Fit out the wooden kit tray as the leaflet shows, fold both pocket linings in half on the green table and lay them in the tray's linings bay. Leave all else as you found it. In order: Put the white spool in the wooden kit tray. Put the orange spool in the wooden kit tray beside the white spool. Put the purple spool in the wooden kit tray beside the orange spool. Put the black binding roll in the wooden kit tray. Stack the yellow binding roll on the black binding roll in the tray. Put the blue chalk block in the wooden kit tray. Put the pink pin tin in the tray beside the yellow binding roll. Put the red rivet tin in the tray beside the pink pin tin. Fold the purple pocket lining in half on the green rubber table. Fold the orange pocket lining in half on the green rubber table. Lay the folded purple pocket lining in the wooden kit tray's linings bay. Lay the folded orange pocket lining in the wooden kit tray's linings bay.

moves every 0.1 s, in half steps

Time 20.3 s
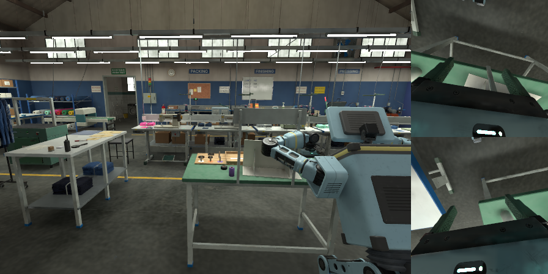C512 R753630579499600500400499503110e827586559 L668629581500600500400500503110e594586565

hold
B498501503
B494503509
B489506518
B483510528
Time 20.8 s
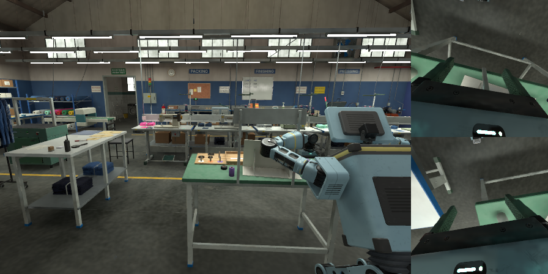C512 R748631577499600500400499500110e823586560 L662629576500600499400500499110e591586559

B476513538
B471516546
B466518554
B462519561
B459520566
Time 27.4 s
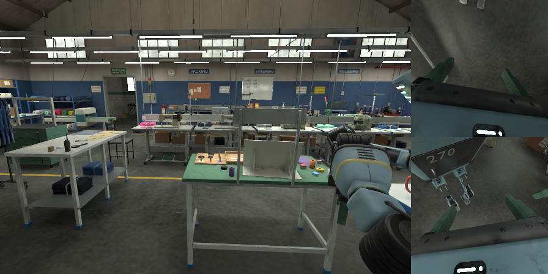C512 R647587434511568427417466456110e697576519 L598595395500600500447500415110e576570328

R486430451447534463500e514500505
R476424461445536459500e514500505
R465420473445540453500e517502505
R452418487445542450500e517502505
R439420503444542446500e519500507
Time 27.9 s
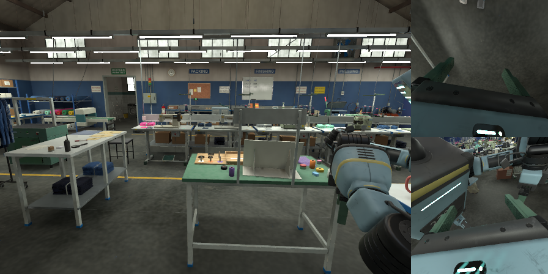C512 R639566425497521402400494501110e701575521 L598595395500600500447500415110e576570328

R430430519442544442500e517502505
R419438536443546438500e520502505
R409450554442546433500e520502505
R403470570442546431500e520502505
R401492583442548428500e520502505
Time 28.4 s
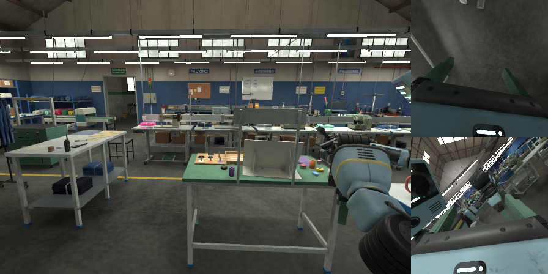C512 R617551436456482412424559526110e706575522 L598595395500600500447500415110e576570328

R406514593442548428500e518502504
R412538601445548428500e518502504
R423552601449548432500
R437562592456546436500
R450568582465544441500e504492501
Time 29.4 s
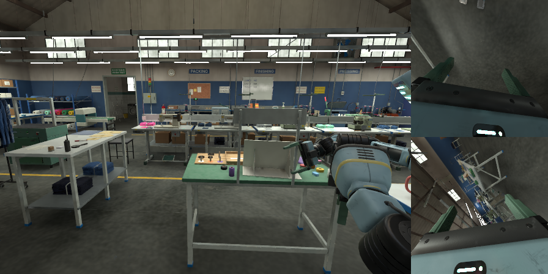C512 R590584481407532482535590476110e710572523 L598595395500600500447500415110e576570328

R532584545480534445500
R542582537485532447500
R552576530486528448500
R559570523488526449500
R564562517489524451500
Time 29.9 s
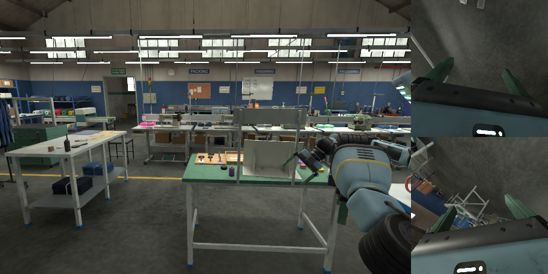C512 R603605490430571498562560450110e711570523 L598595395500600500447500415110e576570328

R568552513490520452500
R568544510492518454500
R568538507493516458500
R564528503495514462500
R561522503496514463500
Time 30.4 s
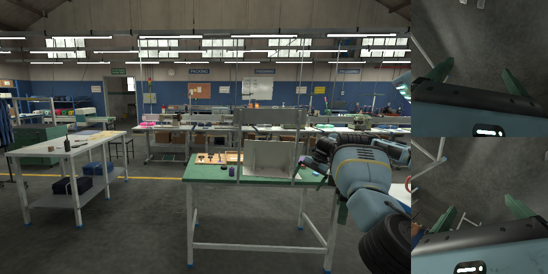C512 R621616492464593501571528435110e711568523 L598595395500600500447500415110e576570328

R558516500496512466500
R552512500496508469500
R548508502498508473500
R541504500499506477500
R534502499498504482500
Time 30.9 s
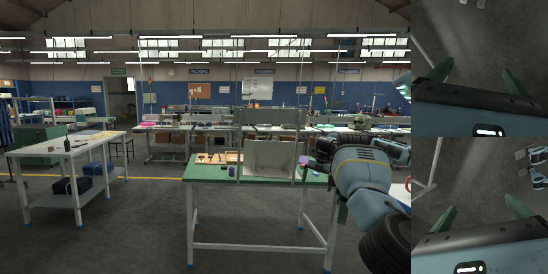C512 R634619493489599501569509428110e710567523 L598595395500600500447500415110e576570328

R527502498498504484500
R523500499500502489500
R514500500500502492500
hold
hold
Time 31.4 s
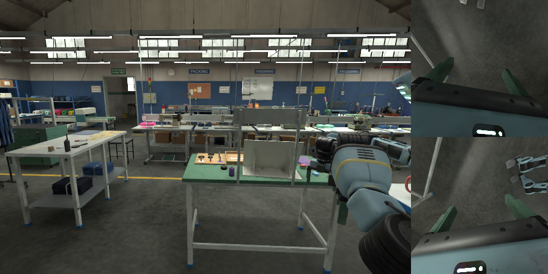C512 R640619492500600500568500427110e710566523 L598595395500600500447500415110e576570328

R500500500 L496500499500508500500e501490493
L490500499500518500500e503480486
L482500496500534500500e505470480
L473500494500548500500e506468473
L469502492500558500500e508466472
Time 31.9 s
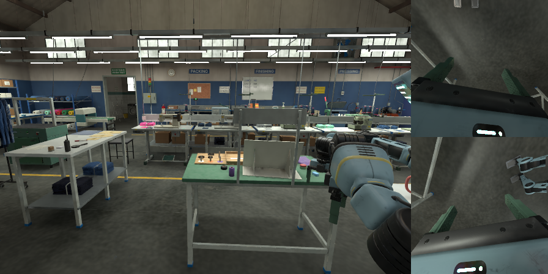C512 R640619492500600500568500427110e710566523 L595595394500600499432500426110e577564324

L466504492500564500500e507478476
L467506494500566500500e503498486
L469508495500566500500e503498486
L472510495500566500500e504492484
L474510495501566501500e503500489
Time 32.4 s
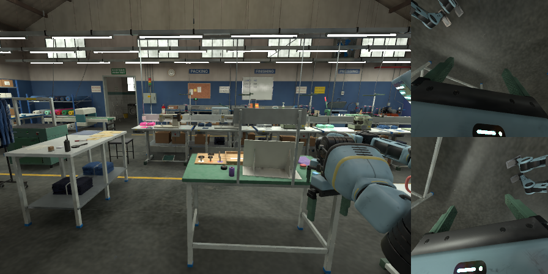C512 R640619492500600500568500427110e710566523 L586597393501600500401500483110e578561319

L480514495500564500500e500512489
L482514496500558500500
L483512498500542500500
L486518497500526500500
L482534496
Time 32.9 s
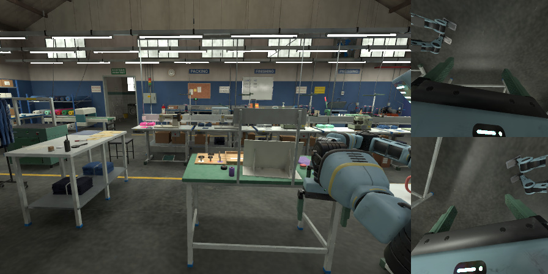C512 R640619492500600500568500427110e710566523 L581601392501600500404501528110e578564318

L477552495
L480566495
L486568497
L494556500
L500538500501502501500
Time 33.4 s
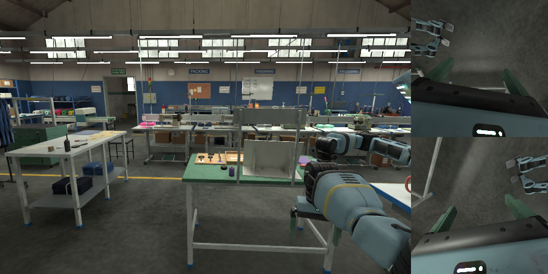C512 R640619492500600500568500427110e710566523 L576617391501600500404501529110e578572315

L501518499
hold
L500500500
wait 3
L499500501
hold
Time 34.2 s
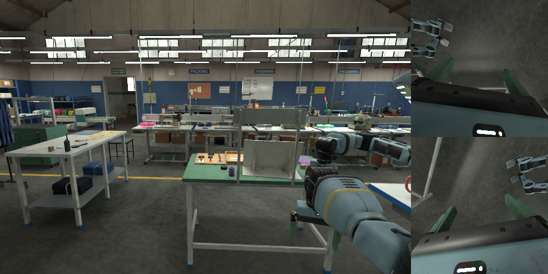C512 R640619492500600500568500427110e710566523 L577619391500600500405500530110e578573315

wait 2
B501500500
B504502499
B509505499
B513508499
B518510499
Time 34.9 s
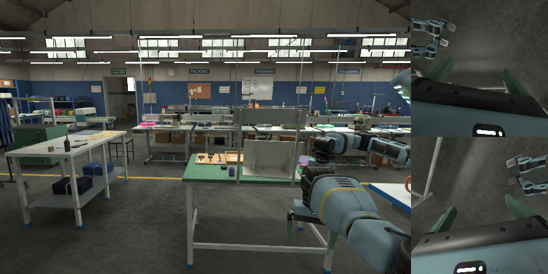C512 R637619493500600500568500426110e707566523 L573619391500600500405500530110e574573315

B522512498
B526514497
B530517497
B534519497
B538521497
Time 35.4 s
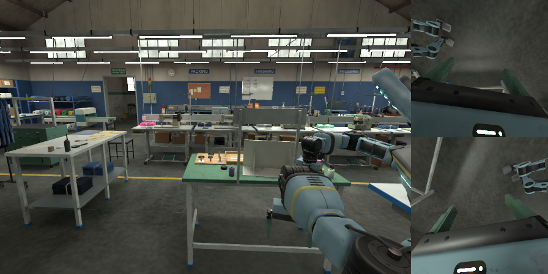C512 R621619494500600500567500426110e691566524 L556619394500600500405500531110e557573318

B541523496
B545525495
B548527495
B551529495
B553530495
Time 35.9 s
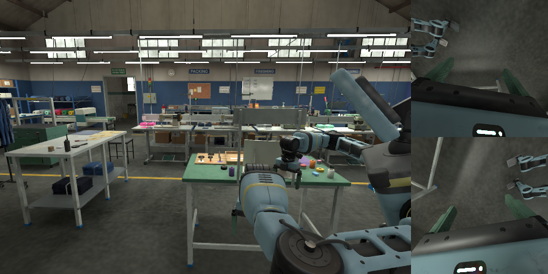C512 R594619497500600500566500425110e665566526 L528619398500600500405500533110e527573322

B556532495
B559533495
B560534494
B562534494
B563535494
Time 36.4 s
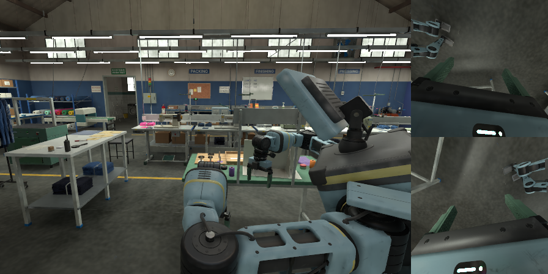C512 R560619501500600500564500423110e632566528 L491619403500600500406500535110e489573327

B564536494
B565536494
B565536494
B565537494
L501500501 B565537494
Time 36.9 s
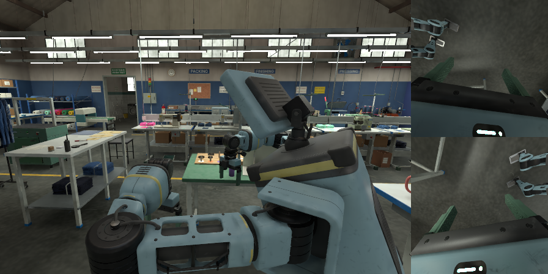C512 R523619507500600500562500422110e595566532 L452619411500600500407500537110e448573335

B565536494
B564535494
B562535494
B560534494
B559533494
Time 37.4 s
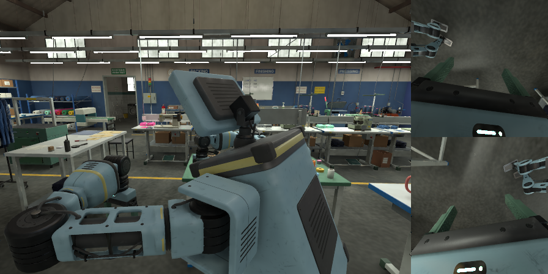C512 R486619513500600500561500420110e559566537 L413619419500600500408500539110e408573343

B558532495
B556531495
B553529495
B550528495
B546526496
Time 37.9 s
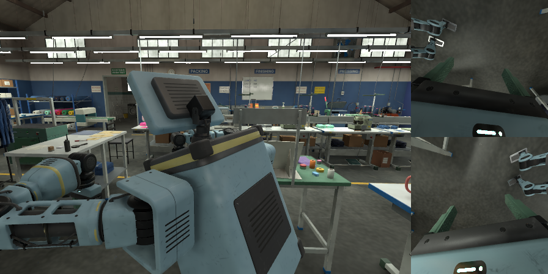C512 R457619519500600500559500419110e528566542 L383619426500600500409500540110e373573351

B543525496
B539522496
B536520496
B532518497
B528516498
